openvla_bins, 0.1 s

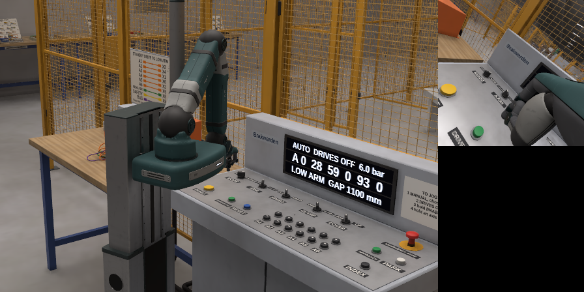R 39 92 2423, 0 84 54, 53 -46 71, 0, tips 21 44 80, 17 47 124, 6 44 74. Base. Camera 1824, 2 -96 -28

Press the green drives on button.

129 134 133 128 128 128 0 128 128 128 128 128 128 128 128 128 128 128 128
